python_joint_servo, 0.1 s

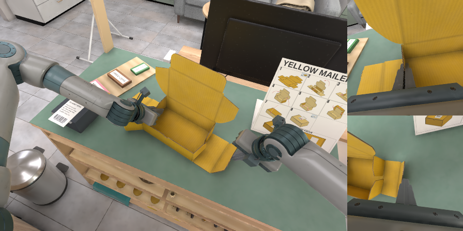R joints 105 35 -103 106 94 -63 72, 636 -94 864, 21 27 -94, 0 -96 -28, 0. L joints 106 51 -122 127 34 -63 95, 665 264 820, 73 -1 -68, -1 -100 0, 2. Torso joints 544. Base. Camera 247 -75 1490, 51 33 -79, 58 -81 4
right.servo_j([1.828, 0.619, -1.801, 1.849, 1.642, -1.106, 1.256])
right.gripper.move(0.000)
left.servo_j([1.845, 0.897, -2.129, 2.209, 0.601, -1.099, 1.658])
left.gripper.move(0.002)
torso.move(0.544)
base.move(0.000, 0.000, 0.000)

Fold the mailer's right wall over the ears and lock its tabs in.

right.servo_j([1.807, 0.639, -1.791, 1.851, 1.647, -1.073, 1.243])
left.servo_j([1.837, 0.886, -2.139, 2.184, 0.635, -1.076, 1.641])
left.gripper.move(0.000)
torso.move(0.543)
